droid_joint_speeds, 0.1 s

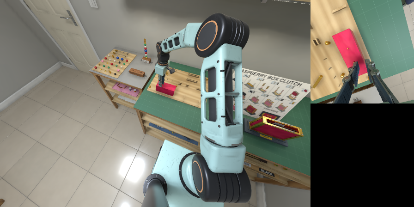R joints -23 50 21 80 -20 54 -35, 506 341 117, -1 -1 -100, -99 11 0, 22. Torso joints 399. Base. Camera -18 162 720, 48 21 -85, 40 -91 0

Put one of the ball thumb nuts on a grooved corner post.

[-0.40, 0.59, 0.17, -1.00, -0.23, 0.48, -0.71, 0.84, 0.000, 0.000, 0.000, 0.00]
